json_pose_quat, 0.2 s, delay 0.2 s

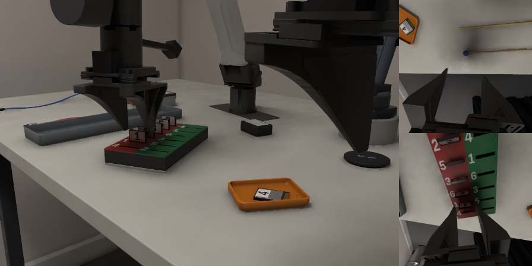R 409 -120 54, 4 3 -100, -61 80 0, 43. L 397 297 125, -1 -2 -100, 3 100 -2, 75. Camera 637 419 202, -51 -81 -27, -85 53 0
{"right": {"position": [0.409, -0.120, 0.054], "rotation": [0.023, -0.320, 0.947, 0.007], "gripper": 0.043}, "left": {"position": [0.397, 0.297, 0.125], "rotation": [0.005, -0.013, -1.000, 0.011], "gripper": 0.075}}

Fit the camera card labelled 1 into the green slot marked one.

{"right": {"position": [0.409, -0.119, 0.040], "rotation": [0.025, -0.320, 0.947, 0.007]}}
